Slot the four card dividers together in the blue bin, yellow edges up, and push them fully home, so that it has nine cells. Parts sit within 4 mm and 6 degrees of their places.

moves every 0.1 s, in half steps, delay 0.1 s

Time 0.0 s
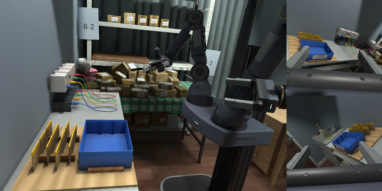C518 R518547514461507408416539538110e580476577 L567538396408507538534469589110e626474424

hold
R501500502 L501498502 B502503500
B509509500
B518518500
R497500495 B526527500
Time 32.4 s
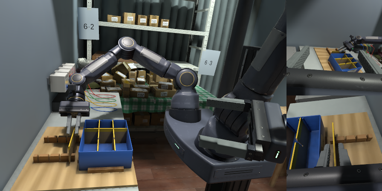C518 R442599411514563424402500483018e480525506 L532538338408507537533469589110e592474366

hold
R501500502
hold
R501498502500500500482
hold
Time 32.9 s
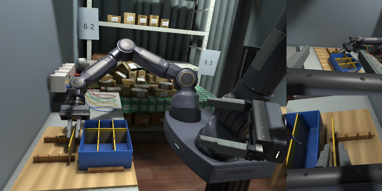C518 R442601411514563424402500483018e480525506 L532538338408507537533469589110e592474366

R503498501
hold
hold
hold
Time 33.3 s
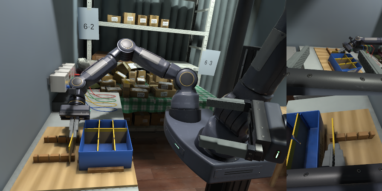C518 R442601411514563424402500483002e480525506 L532538338408507537533469589110e592474366

R501494502
R501474502
R503450501
R503428501
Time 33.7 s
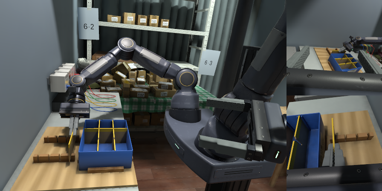C518 R442596411514563424402500483002e481522506 L532538338408507537533469589110e592474366

R504414499
R513422498498506501500
R527438494496512501500
R539460491496522501500
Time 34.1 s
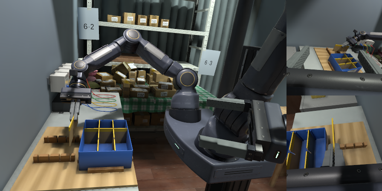C518 R445580410510562423401500487002e487510508 L532538338408507537533469589110e591474366

R546474489494530499500
R550486489493532500500
R554490488494534502500
R560492489494534502500
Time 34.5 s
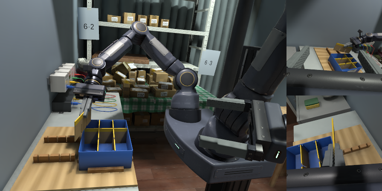C518 R455576407490559420401500512002e495501512 L532538338408507537533469589110e592474366

R558492490496534501500
R549496491496534501500
R537498495497532499500
R519500500501532497500
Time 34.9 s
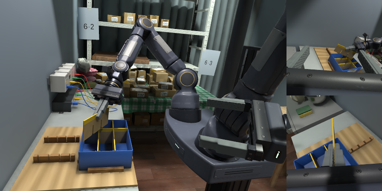C518 R466576406471557423407500536002e499497513 L532538338408507537533469589110e591474366

R508500502502534496500e520464458
R505500504504536495500
R503500505505536497500
R503500505505536497500
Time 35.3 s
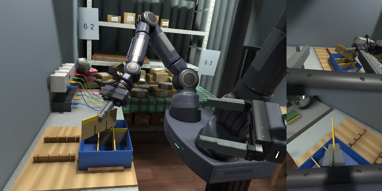C518 R467576406453560434419502559002e504490503 L532538338408507537533469589110e591474366

R504502507504534495500
R504502507502534496500
R506502506503536498500
R508504504505536497500
